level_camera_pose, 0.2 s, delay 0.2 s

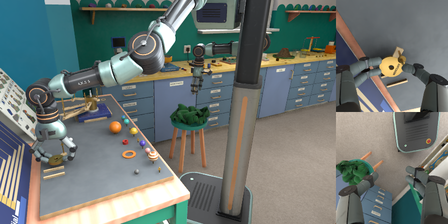R 182 430 1358, 1 100 3, -47 4 -88, 60, tips 0 -39 146, 12 38 146, -12 38 146. L -357 447 641, -1 100 0, 100 1 1, 38, tips 0 28 130, 12 -27 131, -12 -28 131. Base. Camera 477, 0 39 92, 100 -1 0
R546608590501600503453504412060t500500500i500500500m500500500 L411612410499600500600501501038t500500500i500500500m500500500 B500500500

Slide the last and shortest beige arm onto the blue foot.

R546608590501600503453503412060i500501500m500501500 L414595422500600500599500511024t500483491i500512495m500513495
